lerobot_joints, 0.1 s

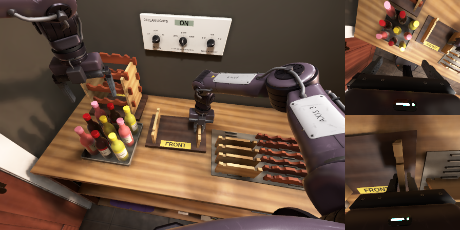R joints 85 26 -121 60 -63 18 -35, 550 -241 61, -13 4 -99, -31 -95 0, 25. L joints 134 21 -128 88 -72 41 150, 531 143 392, 0 0 -100, 0 -100 0, 110. Torso joints 819. Base. Head -12 50. Camera 133 -17 725, 62 -13 -77, -21 -98 0
{"right_j1.pos": 84.9, "right_j2.pos": 26.4, "right_j3.pos": -120.7, "right_j4.pos": 59.5, "right_j5.pos": -63.3, "right_j6.pos": 18.2, "right_j7.pos": -35.1, "right_grip.pos": 22, "left_j1.pos": 134.4, "left_j2.pos": 21.0, "left_j3.pos": -128.1, "left_j4.pos": 88.4, "left_j5.pos": -72.5, "left_j6.pos": 41.1, "left_j7.pos": 149.8, "left_grip.pos": 100, "t1.pos": 818.8, "forward.pos": 0.0, "left.pos": 0.0, "turn_left.pos": 0.0, "pan.pos": -12.1, "tilt.pos": 50.1}

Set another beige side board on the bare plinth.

{"right_j1.pos": 85.0, "right_j2.pos": 26.3, "right_j3.pos": -120.7, "right_j4.pos": 59.4, "right_j5.pos": -63.4, "right_j6.pos": 18.3, "right_j7.pos": -35.2, "right_grip.pos": 25, "left_j1.pos": 134.4, "left_j2.pos": 21.0, "left_j3.pos": -128.1, "left_j4.pos": 88.4, "left_j5.pos": -72.5, "left_j6.pos": 41.1, "left_j7.pos": 149.8, "left_grip.pos": 100, "t1.pos": 818.8, "forward.pos": 0.0, "left.pos": 0.0, "turn_left.pos": 0.0, "pan.pos": -12.0, "tilt.pos": 50.1}
